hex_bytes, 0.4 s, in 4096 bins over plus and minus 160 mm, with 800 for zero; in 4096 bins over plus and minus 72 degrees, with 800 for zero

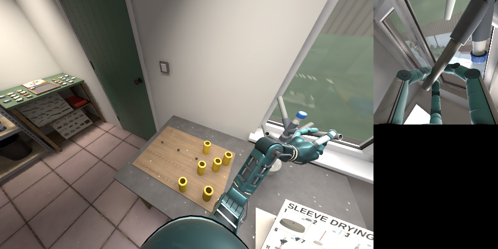R 517 354 317, 88 -24 41, -43 -75 50, 32, tips 0 -18 154, 24 14 153, -23 14 154. Base. Head 8 43. Camera 731, 0 68 73, 100 0 0

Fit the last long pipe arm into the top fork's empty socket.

88C81A80D7FC8097DBE1B800800800800800800800800800800800800800800
